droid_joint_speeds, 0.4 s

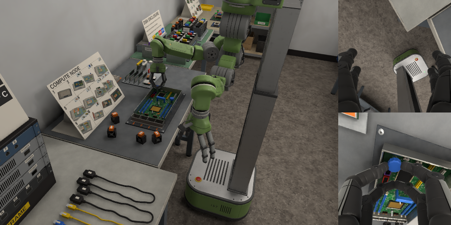R joints -25 6 35 64 145 130 -38, 484 45 56, -7 18 -98, -95 -32 1, 17, tips 18 -16 146, 18 17 146, -18 4 142, -18 -5 142. L joints 86 -17 82 50 67 -156 126, 115 607 179, 0 0 -100, 81 -58 0, 126, tips 18 74 147, 18 -74 147, -18 -74 147, -18 74 147. Torso joints 743. Base. Camera -8 1360 863, 24 -78 -58, -94 -32 4

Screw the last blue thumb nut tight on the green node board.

[-0.02, -0.05, -0.12, 0.26, 0.04, -0.18, 1.16, 0.98, 0.000, 0.000, 0.000, 0.000, 0.000, 0.000, 0.000, 0.000, 0.000, 0.000, 0.000, 0.000, 0.00, 0.00, 0.00, 0.00, 0.00, 0.00, 0.00, 0.00, 0.000, 0.000, 0.000, 0.000, 0.000, 0.000, 0.000, 0.000, 0.000, 0.000, 0.000, 0.000, 0.000, 0.000, 0.000, 0.000]
